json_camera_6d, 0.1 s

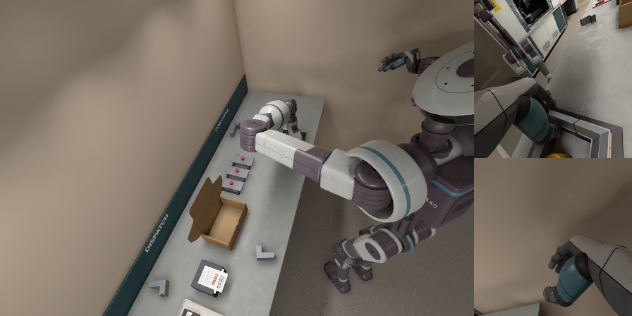R 787 -494 1309, -59 2 81, 57 -70 43, 42, tips 22 27 153, 34 90 154, 9 89 154. L 337 -67 1482, 11 57 82, -41 -72 56, 23, tips 22 -36 153, 34 -81 155, 8 -80 155. Base. Camera 1204, -17 -61 -77
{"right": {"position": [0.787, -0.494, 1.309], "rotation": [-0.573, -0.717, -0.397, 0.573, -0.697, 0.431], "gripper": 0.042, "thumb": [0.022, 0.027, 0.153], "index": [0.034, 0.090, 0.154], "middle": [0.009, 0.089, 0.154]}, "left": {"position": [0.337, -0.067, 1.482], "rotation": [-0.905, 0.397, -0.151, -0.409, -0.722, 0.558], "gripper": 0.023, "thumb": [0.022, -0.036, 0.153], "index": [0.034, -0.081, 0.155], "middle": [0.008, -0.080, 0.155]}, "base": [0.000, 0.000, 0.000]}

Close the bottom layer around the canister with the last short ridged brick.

{"right": {"position": [0.787, -0.495, 1.308], "rotation": [-0.572, -0.717, -0.399, 0.573, -0.697, 0.430], "gripper": 0.042, "thumb": [0.021, 0.026, 0.153], "index": [0.034, 0.089, 0.154], "middle": [0.009, 0.090, 0.154]}, "left": {"position": [0.336, -0.070, 1.478], "rotation": [-0.906, 0.395, -0.153, -0.410, -0.729, 0.548], "gripper": 0.009, "thumb": [0.025, -0.067, 0.141], "index": [0.031, -0.065, 0.149], "middle": [0.008, -0.062, 0.147]}, "base": [0.000, 0.000, 0.000]}
